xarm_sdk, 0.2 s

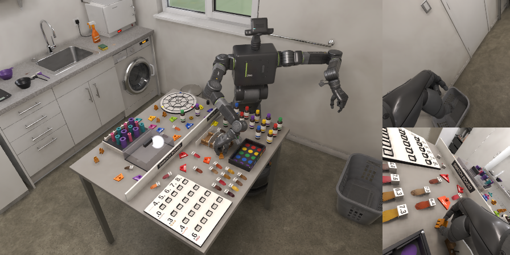R 600 -289 35, 0 0 -100, 1 -100 0, 6, tips 15 32 125, 15 62 126, 7 44 74, -10 40 66, -21 39 59. L 378 460 155, 0 -1 -100, -88 -48 0, 19, tips 15 -23 124, 15 -71 126, 6 -44 74, -10 -40 66, -22 -39 60. Base. Camera 1890 -432 1313, -77 -2 -63, 3 100 -6
right.set_servo_cartesian([600.1, -288.9, 35.1, 179.8, 0.2, 0.6])
right.set_gripper_position(54)
right.move_thumb(14.8, 31.6, 124.6)
right.move_index(15.3, 61.9, 125.7)
right.move_middle(6.6, 43.6, 74.5)
right.move_ring(-9.6, 40.1, 65.7)
right.move_little(-21.0, 38.9, 59.4)
left.set_servo_cartesian([378.1, 459.6, 154.7, 179.8, -0.2, -61.1])
left.set_gripper_position(173)
left.move_thumb(14.9, -22.7, 124.2)
left.move_index(14.9, -70.8, 125.7)
left.move_middle(6.5, -43.5, 74.2)
left.move_ring(-9.7, -40.2, 66.4)
left.move_little(-21.5, -39.3, 59.8)
base.move(0.0, 0.0, 0.0)

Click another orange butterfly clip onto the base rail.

right.set_servo_cartesian([599.7, -289.0, 52.8, 179.8, 0.2, 0.6])
right.set_gripper_position(0)
right.move_thumb(15.9, 39.8, 122.1)
right.move_index(16.3, 53.1, 123.1)
right.move_middle(6.6, 43.6, 72.0)
right.move_ring(-9.6, 40.1, 62.7)
right.move_little(-21.0, 38.9, 56.4)
left.set_servo_cartesian([378.3, 459.7, 154.6, 179.8, -0.2, -61.1])
left.move_thumb(15.0, -22.6, 124.2)
left.move_index(14.8, -71.0, 125.7)
left.move_middle(6.4, -43.4, 74.5)
left.move_ring(-9.7, -40.2, 66.5)
left.move_little(-21.4, -39.3, 60.0)
base.move(0.0, -0.1, 0.0)
